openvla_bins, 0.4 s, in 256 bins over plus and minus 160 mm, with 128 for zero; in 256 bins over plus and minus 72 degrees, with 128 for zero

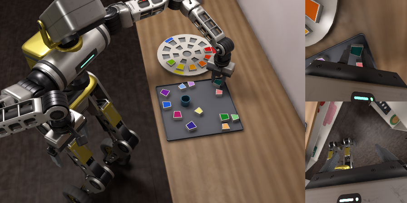R -240 140 1024, 3 63 78, -52 67 -52, 110. L 293 -90 1532, 3 62 78, 87 36 -32, 33. Base. Camera 1172, -3 -63 -78

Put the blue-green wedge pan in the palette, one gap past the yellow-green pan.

128 128 128 128 128 128 255 124 110 112 128 132 133 68 128 128 128
